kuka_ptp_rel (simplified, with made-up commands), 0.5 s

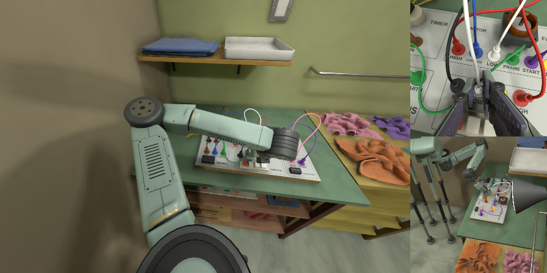R joints -19 105 85 136 110 94 -109, 579 -278 58, 58 -10 -81, -15 -99 1, 12. Torso joints 559. Base. Camera 236 -15 514, 72 -13 -69, -18 -98 0

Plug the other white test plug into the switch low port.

PTP_REL {A1 0.03, A2 0.37, A3 -0.03, A4 0.40, A5 0.75, A6 0.20, A7 -0.65}
GRIP(6.8)
